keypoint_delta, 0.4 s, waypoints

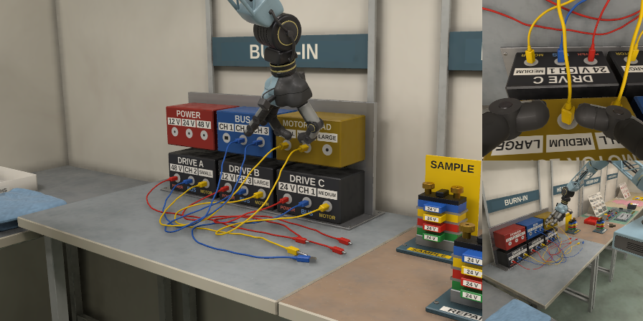R 125 256 1494, 16 94 29, -73 -9 67, 23, tips 0 -24 158, 30 124 157, 0 21 160, -30 125 157. Camera 1330, -1 20 98, 100 3 0

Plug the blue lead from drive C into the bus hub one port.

R482507415510500477545498490t500500500i500500500m500500500r500499501
